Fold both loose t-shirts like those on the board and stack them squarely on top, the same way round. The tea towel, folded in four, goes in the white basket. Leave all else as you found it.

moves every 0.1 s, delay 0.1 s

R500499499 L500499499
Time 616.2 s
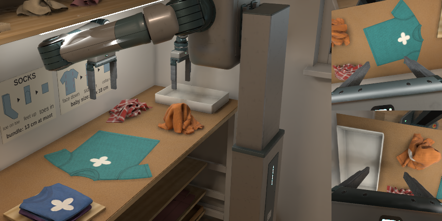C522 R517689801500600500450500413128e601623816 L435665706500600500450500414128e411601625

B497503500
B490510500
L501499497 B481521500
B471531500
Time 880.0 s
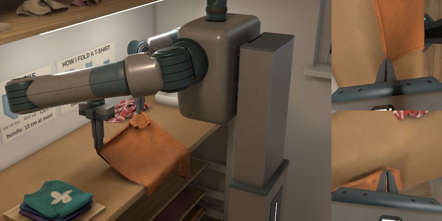C522 R469690712499600501585500553004e535617766 L435698647500600500586500450003e399617571

R477511513501500502500 L482510510
R475512515502500503500 L480511511
R473513515 L478511512
R472515516502500503500 L476512513
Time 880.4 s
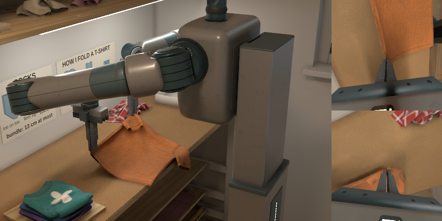C522 R462693717497600502585501553004e533618765 L429702650500600500586500450003e399618572

R471515517502500503500 L475512513
R471516517502500503500e486505494 L475513514
R470516517502500503500 L475513515
R470516517502500503500 L474513515
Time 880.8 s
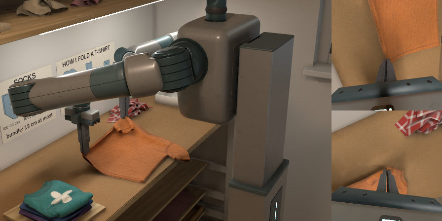C522 R451700723494600504585503553004e528621762 L419707656501600500586499450003e400621575

R470516517502500504500 L473513515
R470516517502500504500 L473512515
R470516517503500505500 L473512515
R471516517503500505500 L473511515
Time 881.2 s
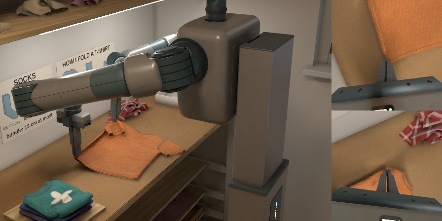C522 R440706729490599505585505553004e523624760 L410711661501600500586499450003e401623579

R472515516503500504500 L474511514
R473514515503500504500 L476510514
R475513514502500504500 L477510513
R477513513502500504500 L478509512
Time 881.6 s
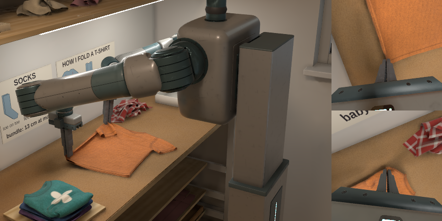C522 R432711734487599508585507553004e520626757 L402715665501600500586499450003e402624583

R479511512502500503500 L479508511
R481510510502500503500 L482507510
R484508508502500503500 L485506509
R490505506 L490503505
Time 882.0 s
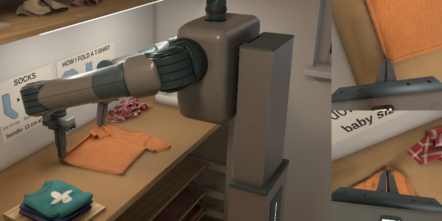C522 R424716739483598510584509553004e515629754 L394718670501600500586499450003e404626589

hold
hold
R501499499
R501499499
